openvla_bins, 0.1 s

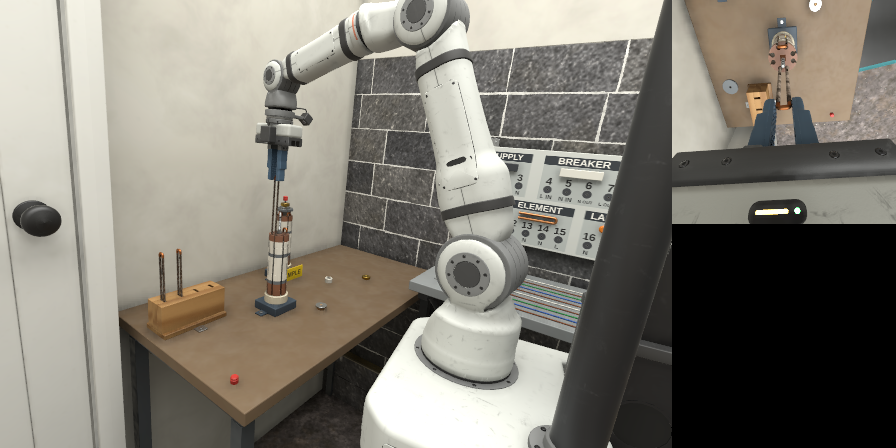R -146 -118 863, -10 97 21, 81 20 -56, 17. Base. Camera 450, 9 -97 -23

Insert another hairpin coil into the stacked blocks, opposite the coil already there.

127 141 131 128 128 128 25 128 128 128
